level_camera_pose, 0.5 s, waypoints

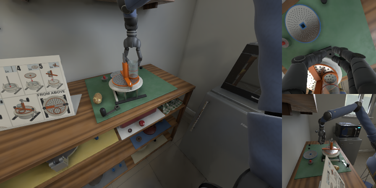R -57 245 673, -1 100 0, 100 1 -3, 13, tips 0 -18 175, 15 18 177, -15 18 177. Base. Camera 388, 0 61 79, 100 0 0
R486561418499600500600501497013t500500500i500500500m500500500 B500500500

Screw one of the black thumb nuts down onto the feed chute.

R471554403500600500573500568000t500518492i500485494m500485494
